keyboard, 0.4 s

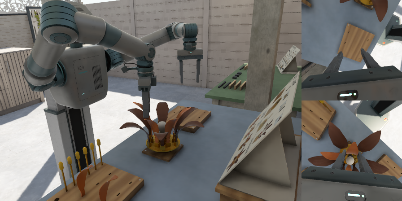R -39 385 905, -3 100 0, 6 0 100, 45. L 193 332 1189, 0 100 0, -100 0 7, 73. Base. Camera 578, -2 34 94, 100 5 0

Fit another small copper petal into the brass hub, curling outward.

R> f9 x10
